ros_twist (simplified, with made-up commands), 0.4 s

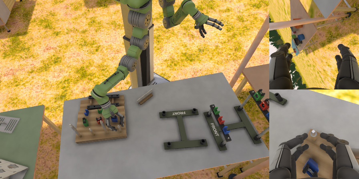R 294 -710 89, 58 -16 -80, -26 -96 0, 33, tips 18 -24 146, 18 24 146, -18 24 146, -18 -24 146. L 406 194 283, 73 26 -63, -66 3 -75, 126, tips 18 74 147, 18 -74 147, -18 -74 147, -18 74 147. Base. Camera 747 -938 1139, -43 39 -81, 76 65 -9

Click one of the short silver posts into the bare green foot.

right_twist: {linear: {x: -0.002, y: 0.001, z: -0.004}, angular: {x: 0.00, y: -0.02, z: 0.00}}
right_gripper: {position: 0.010}
right_thumb: {thumb_x: 0.000, thumb_y: 0.026, thumb_z: -0.006}
right_index: {index_x: 0.000, index_y: -0.032, index_z: -0.008}
right_middle: {middle_x: 0.000, middle_y: -0.032, middle_z: -0.008}
right_ring: {ring_x: 0.000, ring_y: 0.032, ring_z: -0.008}
left_twist: {linear: {x: 0.000, y: 0.000, z: 0.000}, angular: {x: 0.00, y: 0.00, z: 0.00}}
left_gripper: {position: 0.126}
left_thumb: {thumb_x: 0.000, thumb_y: 0.000, thumb_z: 0.000}
left_index: {index_x: 0.000, index_y: 0.000, index_z: 0.000}
left_middle: {middle_x: 0.000, middle_y: 0.000, middle_z: 0.000}
left_ring: {ring_x: 0.000, ring_y: 0.000, ring_z: 0.000}
cmd_vel: {linear: {x: 0.000, y: 0.000}, angular: {z: 0.000}}
